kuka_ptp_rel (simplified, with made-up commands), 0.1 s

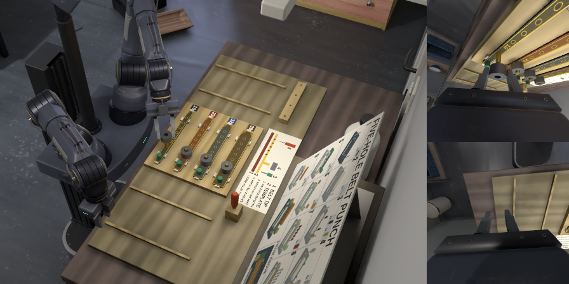R joints 4 10 -25 62 -14 98 -31, 385 -480 196, 0 0 -100, 0 100 0, 30. L joints -53 10 -8 114 -10 37 -6, 355 -61 107, 33 -46 -83, 81 58 0, 39. Torso joints 583. Base. Camera 1013 -1100 1524, -27 58 -77, 91 42 1

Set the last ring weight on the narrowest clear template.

R: PTP_REL {A1 0.03, A2 0.03, A3 -0.01, A4 0.13, A5 0.02, A6 -0.15, A7 0.01}
L: PTP_REL {A1 -0.66, A2 0.58, A3 -1.33, A4 1.17, A5 0.84, A6 -1.97, A7 -1.19}
L: GRIP(33.8)
SET_torso({t1 0.8})
